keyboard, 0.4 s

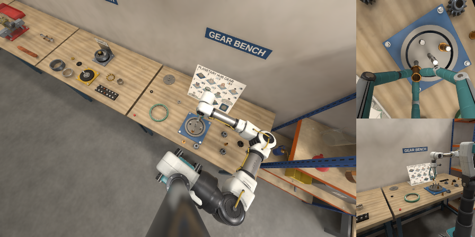R 169 979 388, 0 100 0, -100 0 1, 15, tips 0 -13 199, 14 8 199, -12 7 199. Base. Camera 1123, 0 93 36, 100 0 0

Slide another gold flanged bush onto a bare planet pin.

> a43 f23 s10 q2 x15
